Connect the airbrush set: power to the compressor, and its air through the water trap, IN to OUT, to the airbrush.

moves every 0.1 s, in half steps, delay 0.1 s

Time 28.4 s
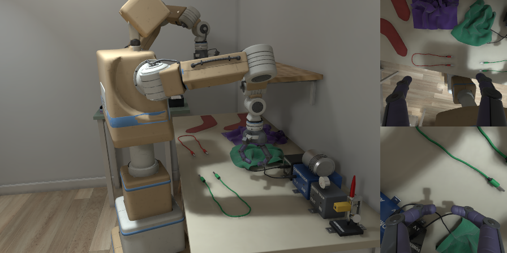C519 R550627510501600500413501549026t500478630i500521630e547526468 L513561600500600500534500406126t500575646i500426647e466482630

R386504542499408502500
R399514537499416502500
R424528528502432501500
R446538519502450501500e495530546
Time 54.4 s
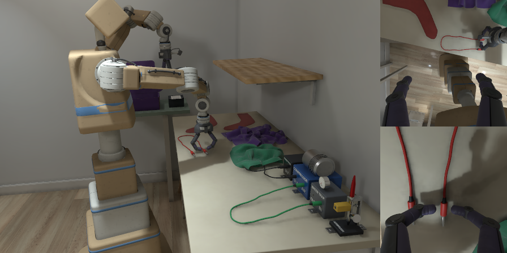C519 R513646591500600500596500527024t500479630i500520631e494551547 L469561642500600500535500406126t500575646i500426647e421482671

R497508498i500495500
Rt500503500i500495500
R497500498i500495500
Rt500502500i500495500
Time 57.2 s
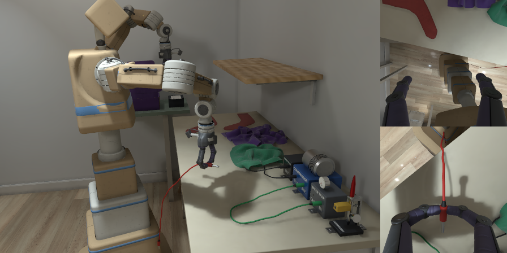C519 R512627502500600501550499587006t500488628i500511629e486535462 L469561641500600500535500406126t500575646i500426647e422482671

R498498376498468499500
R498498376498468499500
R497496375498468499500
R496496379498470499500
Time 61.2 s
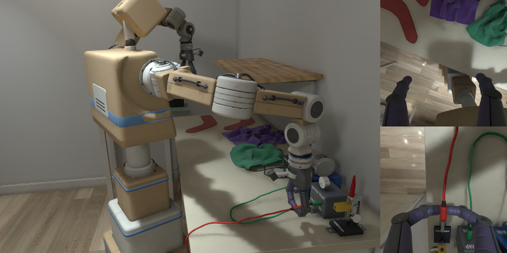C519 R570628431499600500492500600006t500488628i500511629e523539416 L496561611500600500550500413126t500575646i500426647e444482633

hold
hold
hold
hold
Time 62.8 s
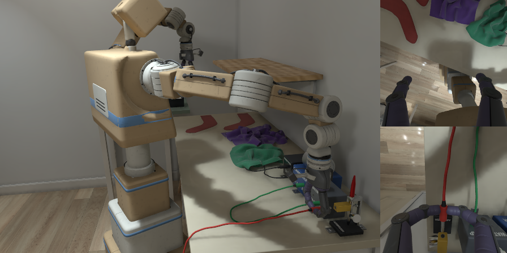C519 R583630432500600500491500600006t500488628i500511629e534538425 L496561611500600500550500413126t500575646i500426647e444482633

hold
hold
hold
hold
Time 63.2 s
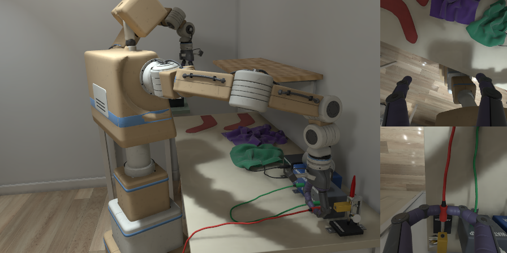C519 R583630432500600500491500600006t500488628i500511629e534538425 L496561611500600500550500413126t500575646i500426647e444482633

hold
hold
hold
hold
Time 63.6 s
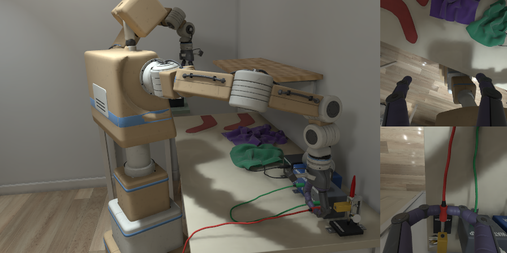C519 R583630432500600500491500600006t500488628i500511629e534538425 L496561611500600500550500413126t500575646i500426647e444482633

hold
R505496504
R514496505
R519496504
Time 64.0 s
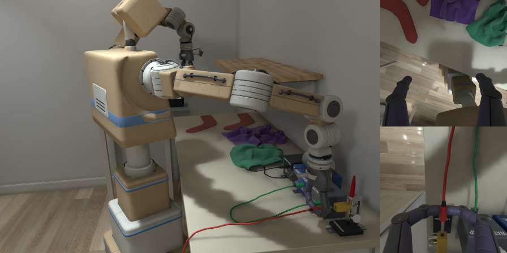C519 R584630433500600500491500600006t500488628i500511629e535538427 L496561611500600500550500413126t500575646i500426647e444482633

R522496504
R522496501
R523496502
R523496502
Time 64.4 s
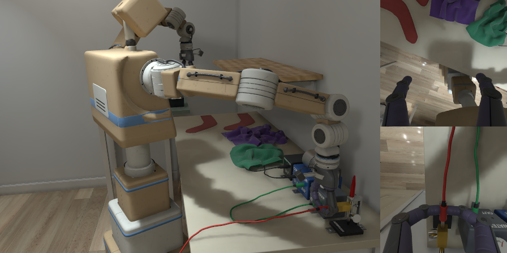C519 R589630433499600500491500600006t500488628i500511629e540538432 L496561611500600500550500413126t500575646i500426647e444482633

R529494505
R529496505
R535494507
R531494506
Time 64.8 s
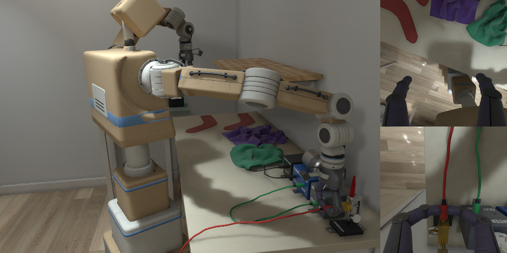C519 R592630433499600500491500600006t500489628i500511629e544540439 L495561611500600500550500413126t500575646i500426647e444482633

hold
Rt500521483i500466469
hold
hold
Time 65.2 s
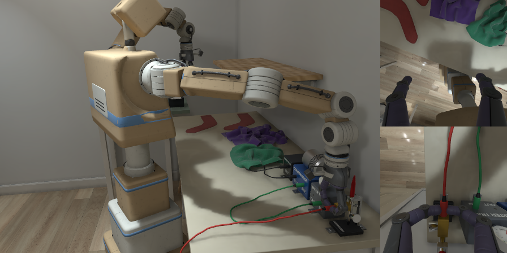C519 R595629433500600500491500600006t500489628i500511629e545540440 L496561611500600500550500413126t500575646i500426647e445482633

R510496503
R515498504501500498500
hold
hold
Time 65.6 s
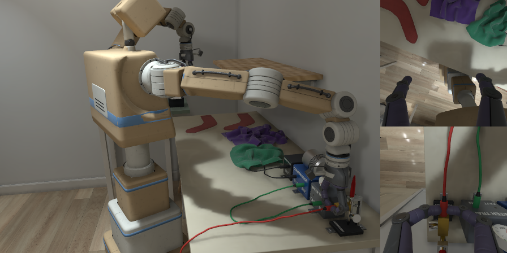C519 R595629433500600500491500600006t500489628i500511629e546540442 L496561611500600500550500413126t500575646i500426647e444482633

hold
hold
R500498503
R492498501
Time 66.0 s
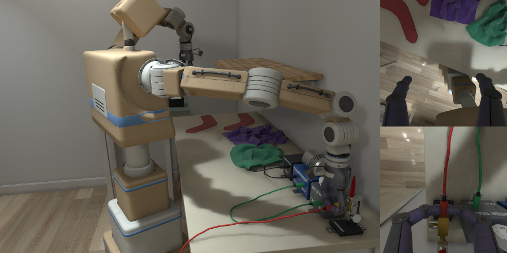C519 R595629433500600500491500600006t500489628i500511629e545540441 L496561611500600500550500413126t500575646i500426647e445482633

R489498502
R489498502
hold
hold
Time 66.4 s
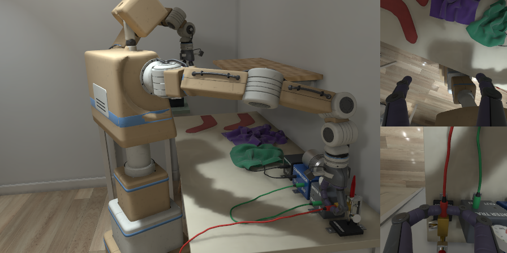C519 R595629433501600500491500600006t500489628i500511629e544539438 L496561611500600500550500413126t500575646i500426647e444482633

hold
hold
hold
hold
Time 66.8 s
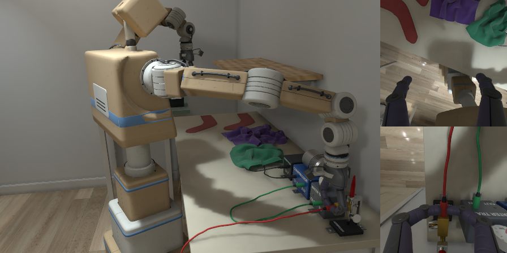C519 R595629433501600500491500600006t500489628i500511629e544539438 L496561611500600500550500413126t500575646i500426647e444482633

hold
hold
hold
hold
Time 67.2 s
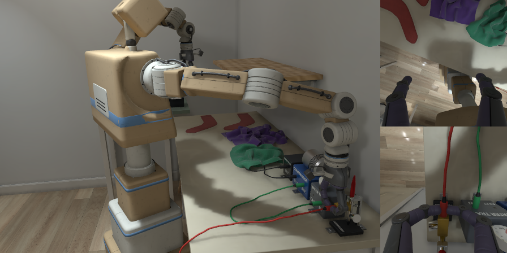C519 R595629433501600500491500600006t500489628i500511629e544539438 L496561611500600500550500413126t500575646i500426647e444482633

hold
hold
hold
hold
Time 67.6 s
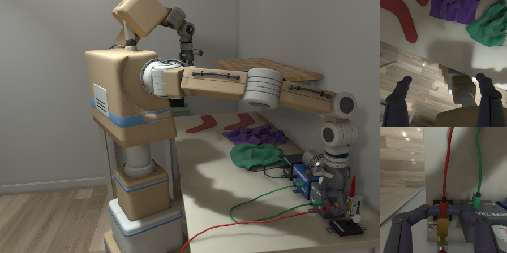C519 R595629433501600500491500600006t500489628i500511629e544539438 L496561611500600500550500413126t500575646i500426647e444482633

hold
hold
hold
hold
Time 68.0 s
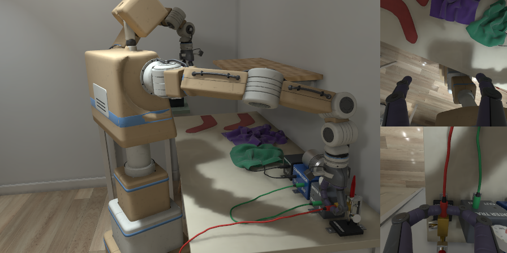C519 R595629433501600500491500600006t500489628i500511629e544539438 L496561611500600500550500413126t500575646i500426647e444482633

hold
hold
hold
hold
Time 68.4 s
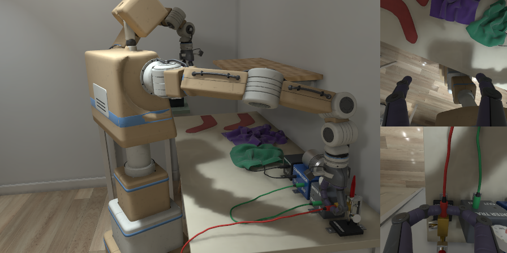C519 R595629433501600500491500600006t500489628i500511629e544539438 L496561611500600500550500413126t500575646i500426647e444482633

hold
hold
hold
hold
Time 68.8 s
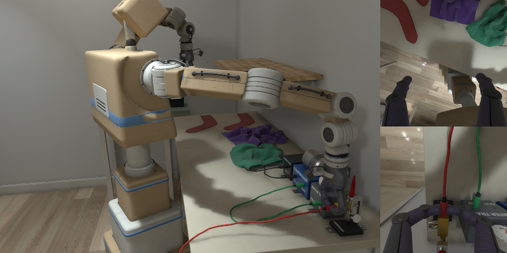C519 R595629433501600500491500600006t500489628i500511629e544539438 L496561611500600500550500413126t500575646i500426647e444482633

hold
hold
hold
hold
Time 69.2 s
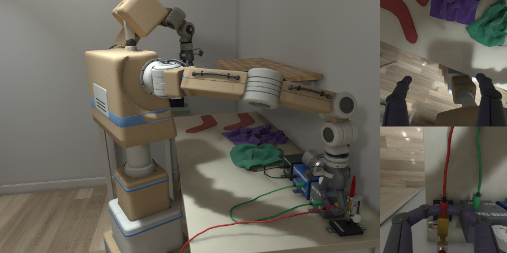C519 R595629433501600500491500600006t500489628i500511629e544539438 L496561611500600500550500413126t500575646i500426647e444482633

hold
hold
hold
hold
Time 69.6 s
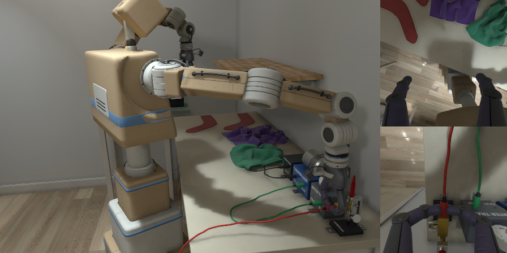C519 R595629433501600500491500600006t500489628i500511629e544539438 L496561611500600500550500413126t500575646i500426647e444482633

hold
hold
hold
hold
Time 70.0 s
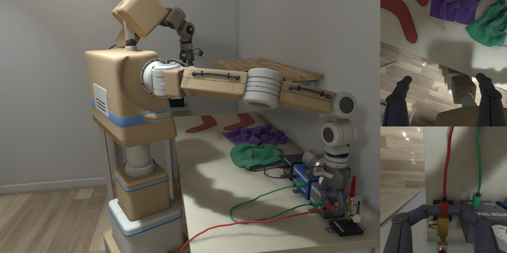C519 R595629433501600500491500600006t500489628i500511629e544539438 L496561611500600500550500413126t500575646i500426647e444482633

hold
hold
hold
hold
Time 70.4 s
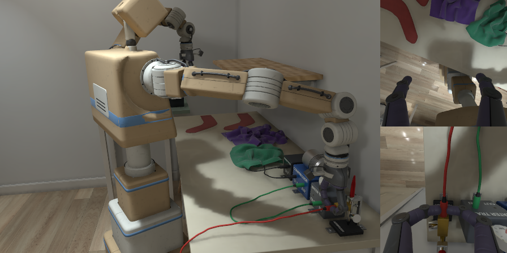C519 R595629433501600500491500600006t500489628i500511629e544539438 L496561611500600500550500413126t500575646i500426647e444482633

hold
hold
hold
hold
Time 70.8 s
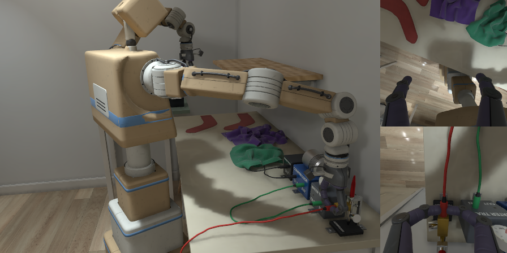C519 R595629433501600500491500600006t500489628i500511629e544539438 L496561611500600500550500413126t500575646i500426647e444482633

hold
hold
hold
hold
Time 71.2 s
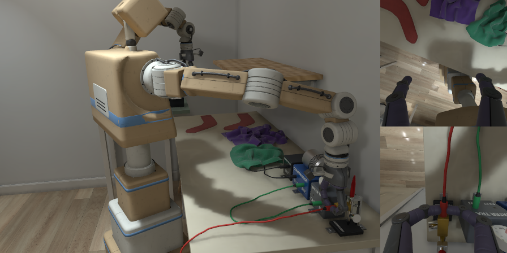C519 R595629433501600500491500600006t500489628i500511629e544539438 L496561611500600500550500413126t500575646i500426647e444482633

hold
hold
hold
hold
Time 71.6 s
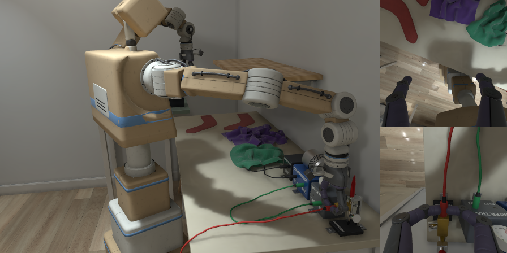C519 R595629433501600500491500600006t500489628i500511629e544539438 L496561611500600500550500413126t500575646i500426647e444482633

hold
hold
hold
hold
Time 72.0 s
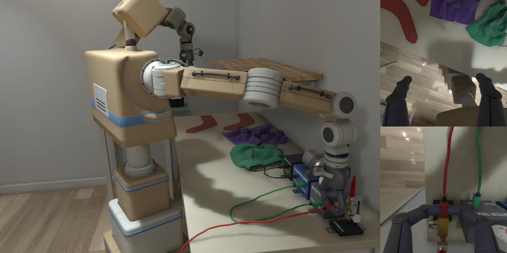C519 R595629433501600500491500600006t500489628i500511629e544539438 L496561611500600500550500413126t500575646i500426647e444482633

hold
hold
hold
hold
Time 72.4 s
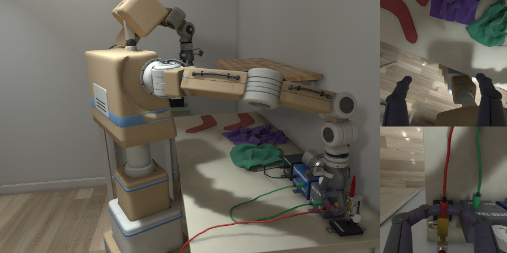C519 R595629433501600500491500600006t500489628i500511629e544539438 L496561611500600500550500413126t500575646i500426647e444482633

hold
hold
hold
hold
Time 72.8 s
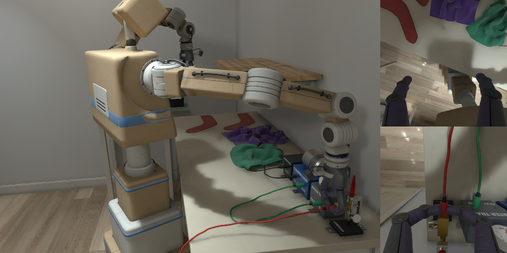C519 R595629433501600500491500600006t500489628i500511629e544539438 L496561611500600500550500413126t500575646i500426647e444482633

hold
hold
R492496501t500514490i500476484
R496496502t500503498i500494498
Rt500498500i500501500
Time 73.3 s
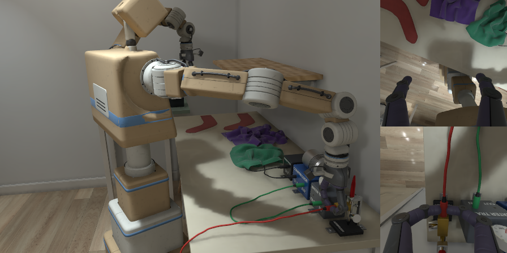C519 R595629433500600500491500600007t500488628i500511630e544539438 L496561611500600500550500413126t500575646i500426647e444482633

R494498501t500497500i500503500
R480500497t500494500i500506500
R462500497t500494500i500507500
R448506496500500500500t500496501i500506500
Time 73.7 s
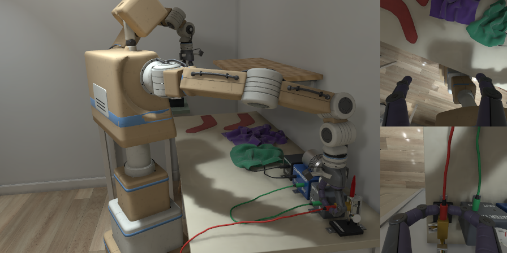C519 R592630433500600500491500600018t500482629i500516630e541539434 L496561611500600500550500413126t500575646i500426647e444482633

R442516497t500506501i500496500
R450524497t500507501i500496500
R466526499
R477520500t500504500i500495500
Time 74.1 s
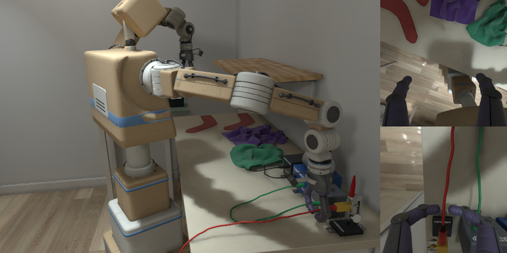C519 R582635432500600500491500600011t500487630i500515630e534540426 L496561611500600500550500413126t500575646i500426647e444482633

R487510500
R490504500i500496500
R490500500t500503500i500495500
R489496502t500503500
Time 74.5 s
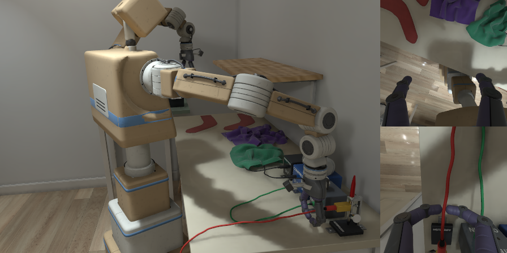C519 R580637432500600500491500600004t500490630i500510630e533541425 L496561611500600500550500413126t500575646i500426647e444482633

R489490502t500504500i500495500
R488478509500504500500t500504500i500495500
R488468519500508500500t500501499i500496498
R485462536500512500500t500510493i500484489
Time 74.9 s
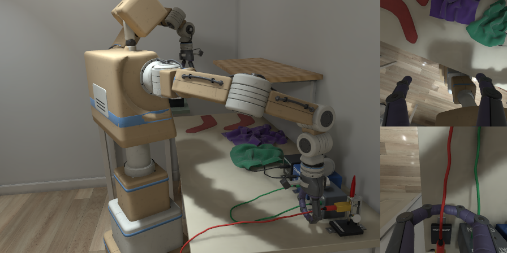C519 R579634434500600500494500600000t500493630i500507631e531540423 L496561611500600500550500413126t500575646i500426647e444482633

R483462552500518500500t500513490i500480485
R479470567500522500500t500520483i500471473
R477478578499526502500t500523479i500468467
R476482582502526501500t500522480
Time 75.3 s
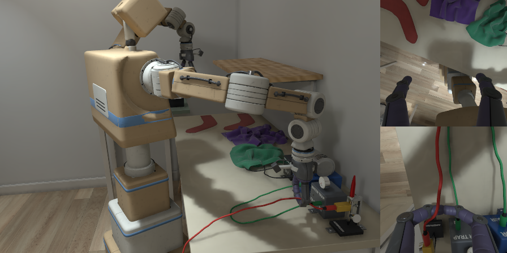C519 R575628447500600500509500600000t500495628i500505629e532539423 L496561611500600500550500413126t500575646i500426647e444482633

R474482581502524501500i500468468e522490521
R469480577500522500500t500522481e523488522
R465478576500520500500e523490522
R463476575502518501500e522492524
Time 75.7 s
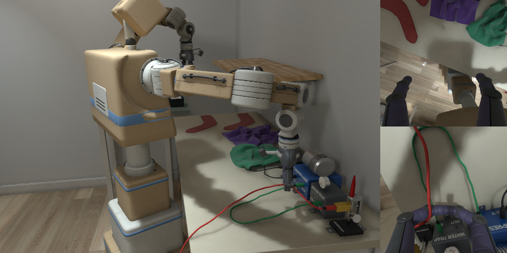C519 R569625463500600500525500597000t500495629i500505629e536537427 L496561611500600500550500413126t500575646i500426647e444482633

R462474574502518501500e525486529
R462472574500518500500t500522480e529478537 Le504502495
R460474573500516500500e529474545
R461476568499514502500e529466547
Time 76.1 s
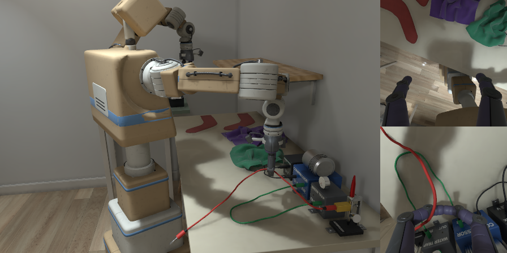C519 R562620479501600500537500593000t500495629i500505629e541533434 L496561611500600500550500413126t500575646i500426647e444482633

R461478571500514503500e531466556
R460480573502514501500
R458484576500514500500i500467467e530478563
R459488571500514500500e527472568
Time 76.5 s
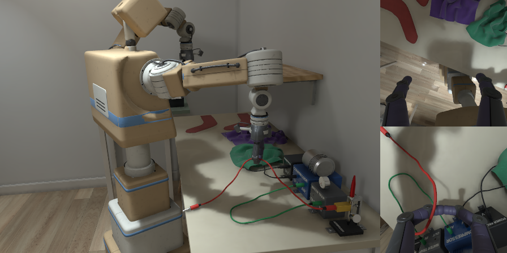C519 R554616495500600500546500589000t500495629i500505629e547526447 L496561611500600500550500413126t500575646i500426647e444482633

R459488571502514501500e522478574
R457486573502512501500t500523480e519482574
R459486571500512500500
R461486568500512500500
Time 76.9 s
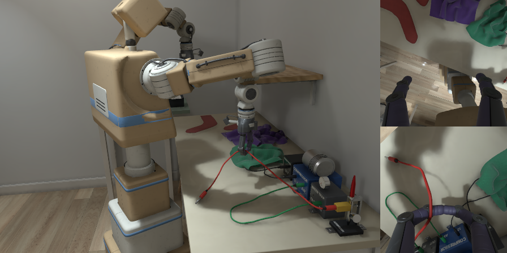C519 R546614510500600500554500584000t500495629i500505629e552522462 L496561611500600500550500413126t500575646i500426647e444482633

R464488561500510500500
R470490550502508501500
R477492538502506501500
R485494524500504500500
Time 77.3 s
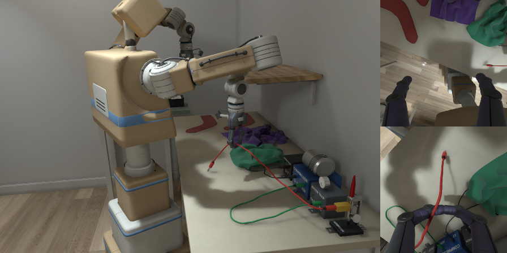C519 R540613520500600500559500581000t500495629i500505630e553521474 L496561611500600500550500413126t500575646i500426647e444482633

R489494514
hold
hold
hold
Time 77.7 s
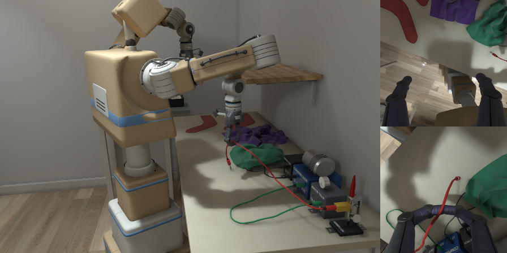C519 R538612522500600500559500581000t500495629i500505630e553521476 L496561611500600500550500413126t500575646i500426647e444482633

hold
hold
R498498499500502500500
hold
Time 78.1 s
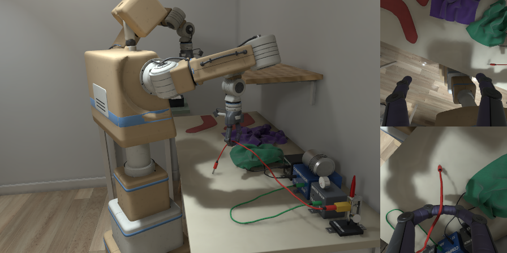C519 R539612522500600500560500580000t500495629i500505630e553521476 L496561611500600500550500413126t500575646i500426647e444482633

R497498498
hold
hold
hold
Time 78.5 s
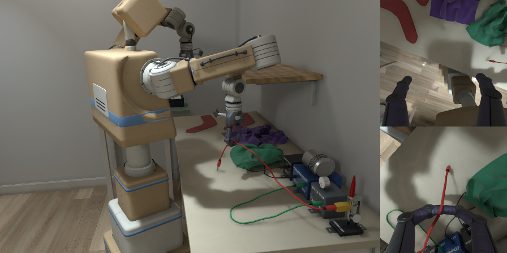C519 R539613522500600500560500580000t500495629i500505630e553521476 L496561611500600500550500413126t500575646i500426647e444482633

R500510493499504502500
R503526482495508504500
R508540473492512507500
R511548466488516509500
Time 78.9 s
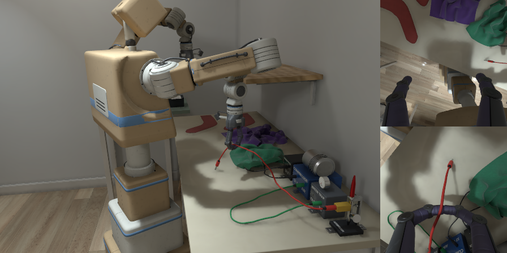C519 R539618519497600497564505577000t500495629i500505630e553525475 L496561611500600500550500413126t500575646i500426647e444482633

R511556463487516510500e504534501
R509562464486514512500
R507562468489512512500
R506558469489510512500i500467467
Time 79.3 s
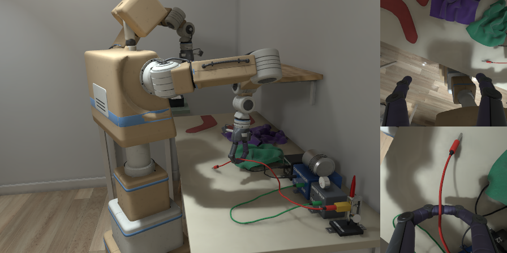C519 R542631511487598488571518568000t500495629i500505630e554533475 L496561611500600500550500413126t500575646i500426647e444482633

R504546478491508508500t500515487i500475478
R502534484492506507500t500498497i500497494
R498522489t500485501i500514501
R496514495t500484501i500517501
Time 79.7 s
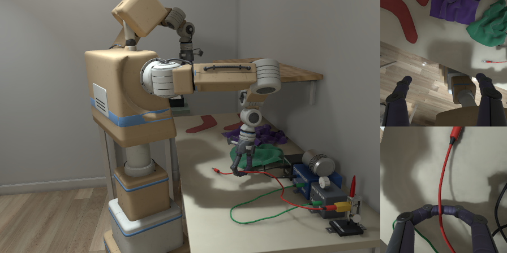C519 R543640507480597483573526564000t500491628i500506628e554539476 L496561611500600500550500413126t500575646i500426647e444482633

R494506495t500487502i500515503
R491502496
R491498496501500498500
R491494496502500497500
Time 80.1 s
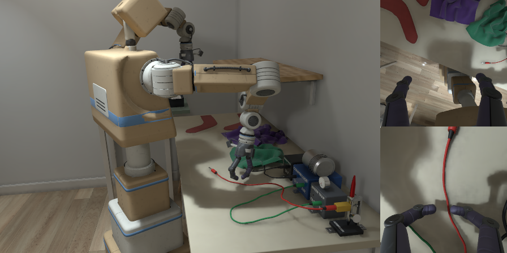C519 R541641506481597483573525564026t500478630i500520630e554540475 L496561611500600500550500413126t500575646i500426647e444482633

R491492496505500494500
R492492497505500494500
hold
R497496500501500498500
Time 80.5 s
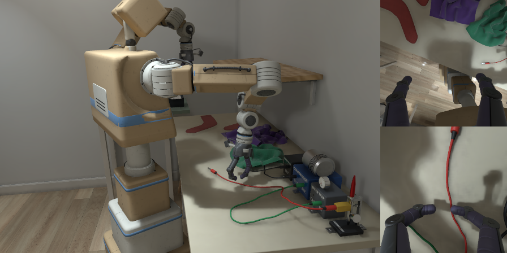C519 R541640505484598486573521565026t500478630i500521631e554539473 L496561611500600500550500413126t500575646i500426647e444482633

hold
hold
R494494505503482500500
R489490512503464500500e501486526
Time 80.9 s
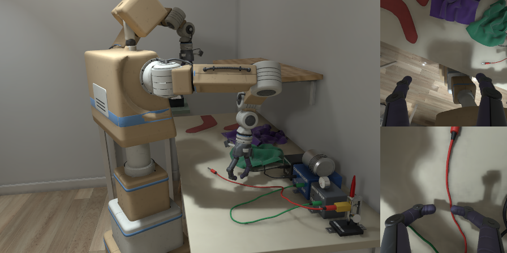C519 R540640506485598486570520568026t500478630i500521631e554539473 L496561611500600500550500413126t500575646i500426647e444482633

R483486520504446498500
R479484524504430498500
R474482528506418499500
R473480530506412499500
